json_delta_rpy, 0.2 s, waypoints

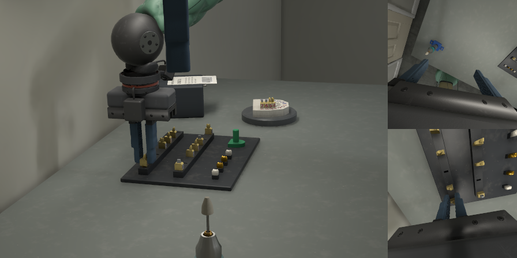R 849 -380 39, 0 0 -100, -96 29 0, 13. L 773 72 319, 0 0 -100, 0 -100 0, 110. Base. Camera 762 699 437, 0 -95 -31, -100 1 -4

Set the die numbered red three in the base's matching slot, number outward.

{"right": {"position": {"x": 0.2, "y": -0.6, "z": 6.9}, "rotation": {"roll": 0.0, "pitch": -0.1, "yaw": 0.0}, "grip": 0.00}, "left": {"position": {"x": 0.1, "y": 0.1, "z": -0.1}}, "base": {"forward": 0.2, "left": 0.1, "turn_left": 0.0}}
